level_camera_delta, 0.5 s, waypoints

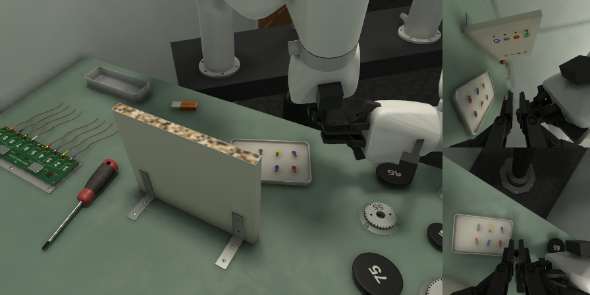R 146 401 489, 11 94 32, 99 -11 0, 7. L 173 423 446, -100 0 2, 0 -99 17, 10. Camera 1339, -4 71 71, 100 6 0

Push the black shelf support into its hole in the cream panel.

R503500499500500500493 L500499500500500500500
